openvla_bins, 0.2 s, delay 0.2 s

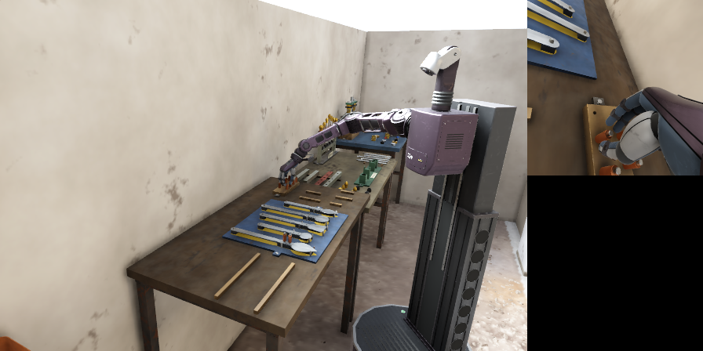R 116 37 1733, -1 95 32, -92 11 -37, 19, tips 12 23 104, 20 55 105, 5 55 105, -9 34 55, -18 33 50. Base. Camera 1462, 1 -95 -32

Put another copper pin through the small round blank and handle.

128 128 128 128 128 128 54 128 130 128 128 125 128 128 125 128 128 128 128 128 128 128 128 128 128
